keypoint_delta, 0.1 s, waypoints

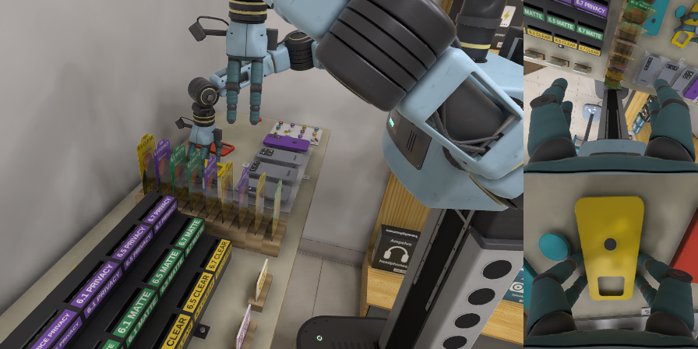R -132 553 921, 0 100 0, 38 0 92, 70, tips 19 -43 131, 19 43 131, -19 43 131, -19 -43 131. L -15 231 607, 0 100 0, -1 0 100, 112, tips 19 66 131, 19 -66 131, -19 -66 131, -19 66 131. Base. Camera 568, 4 53 85, 100 -7 0

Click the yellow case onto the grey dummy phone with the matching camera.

R500500500508499517493499483t500525496i500463492m500463492r500537492 L500500499501500501501500501 B500500500
